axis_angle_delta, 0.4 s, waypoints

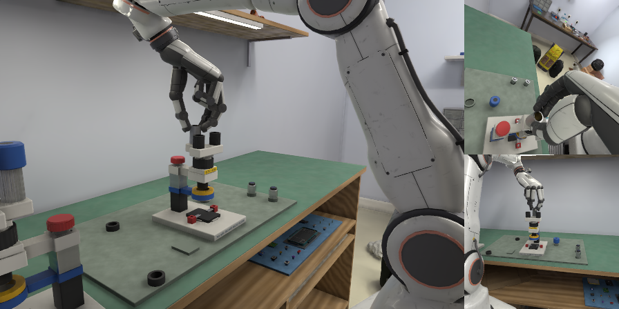R 589 77 265, 5 1 -100, -19 -98 -2, 20, tips 22 45 177, 34 87 178, 9 85 177, -14 61 80, -31 59 72. Base. Camera -117 462 359, 80 -56 -21, -57 -82 1

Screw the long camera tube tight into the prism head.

position: -0.1 -0.1 -0.1; rotation: -0.04 0.03 1.00 15.1; gripper: 2.8; thumb: 0.0 -0.4 0.0; index: 0.0 0.4 0.0; middle: 0.0 0.4 0.0; ring: 0.0 0.0 0.0; little: 0.1 0.0 0.0
base: 0.0 0.0 0.0
